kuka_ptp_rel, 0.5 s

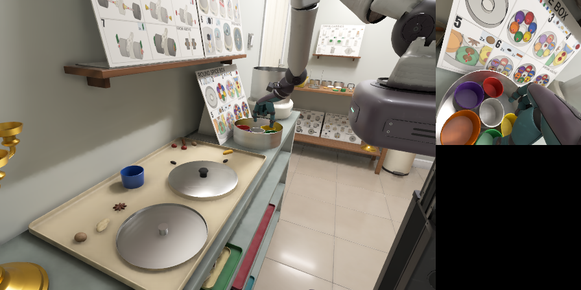R joints 33 61 -22 101 -56 -32 48, 440 -367 83, -1 -1 -100, 90 -43 0, 50, tips 15 3 124, 15 91 125, 6 44 74, -10 41 65, -22 39 59. Torso joints 864. Base. Camera 199 620 400, 38 -84 -40, -90 -43 4

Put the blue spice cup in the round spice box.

PTP_REL {A1 -14.63, A2 -3.31, A3 0.50, A4 6.42, A5 10.64, A6 1.77, A7 -8.54}
GRIP(49.7)
SET_ring({ring_x 0.0, ring_y -1.0, ring_z 0.5})
